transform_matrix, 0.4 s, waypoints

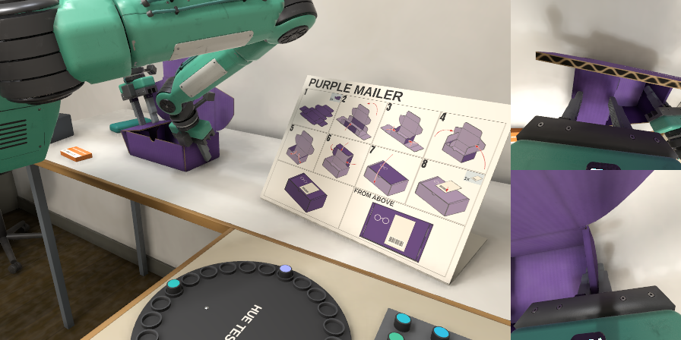R 557 -74 24, 47 1 -89, 4 -100 1, 9. L 542 139 93, 5 -29 -96, 6 -96 29, 50. Base. Camera -168 -783 398, 75 55 -38, 59 -80 1
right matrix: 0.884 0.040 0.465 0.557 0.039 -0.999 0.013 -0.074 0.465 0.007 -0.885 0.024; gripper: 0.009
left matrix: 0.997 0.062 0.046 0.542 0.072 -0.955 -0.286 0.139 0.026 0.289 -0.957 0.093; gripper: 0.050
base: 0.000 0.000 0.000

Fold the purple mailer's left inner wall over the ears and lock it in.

right matrix: 0.880 0.052 0.472 0.558 0.045 -0.999 0.026 -0.070 0.473 -0.002 -0.881 0.022; gripper: 0.007
left matrix: 0.986 0.048 0.158 0.541 0.068 -0.990 -0.125 0.134 0.150 0.134 -0.980 0.072; gripper: 0.043
